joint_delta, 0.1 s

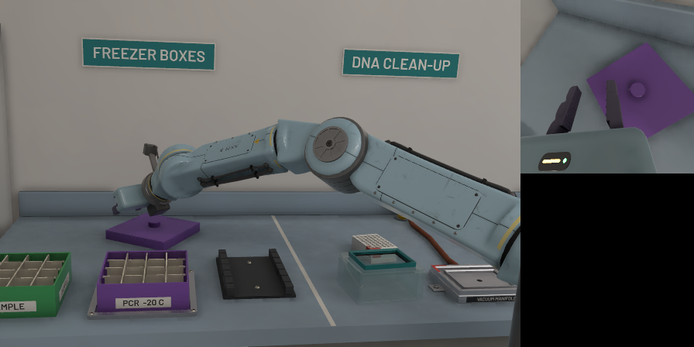R joints -32 71 30 43 110 -26 61, 721 563 76, 69 48 -55, 57 -82 1, 40. Torso joints 524. Camera -440 487 419, 96 -15 -23, -15 -99 4

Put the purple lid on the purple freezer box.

R576524626494558498287500
